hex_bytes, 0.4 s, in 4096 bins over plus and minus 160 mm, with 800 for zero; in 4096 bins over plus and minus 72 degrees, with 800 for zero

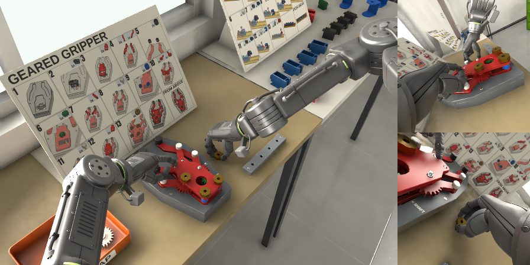R 60 686 583, 0 100 0, -82 0 58, 16, tips 14 26 104, 21 53 105, 4 56 105, -8 34 51, -18 34 46. L -76 647 468, 33 94 10, -39 23 -89, 0, tips 28 -65 79, 25 -93 102, 5 -34 54, -8 -31 50, -19 -31 46. Base. Camera 701, 1 72 69, 100 -1 0

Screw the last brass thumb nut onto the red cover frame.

7FF8007DC800800800FFF7FF81E7F58008008008057EF7F38038047E67F57FD7EC8058037FD800800800FFF800800800800800800800800800800800800800800800800800800
